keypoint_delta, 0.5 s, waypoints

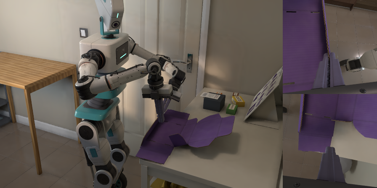R 93 653 1252, 16 99 3, 93 -14 -35, 0. L 105 790 1553, -43 79 -44, -89 -30 33, 3. Base. Camera 1694, 0 39 92, 100 0 0

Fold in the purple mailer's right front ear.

R500500500500500500500500500 L505442502579517472572500474 B500500500
